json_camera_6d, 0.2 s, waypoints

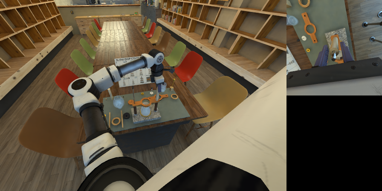R 103 -48 669, 18 66 73, 17 71 -68, 33. Base. Head -32 46. Camera 1463, 0 -69 -72
{"arm": {"position": [0.103, -0.048, 0.669], "rotation": [0.969, -0.248, -0.009, 0.175, 0.708, -0.684], "gripper": 0.033}, "base": [0.000, 0.000, 0.000], "head": [-0.557, 0.806]}

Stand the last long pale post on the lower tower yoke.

{"arm": {"position": [0.093, -0.069, 0.646], "rotation": [0.968, -0.249, 0.002, 0.185, 0.711, -0.679], "gripper": 0.033}, "base": [0.000, 0.000, 0.000], "head": [-0.553, 0.805]}
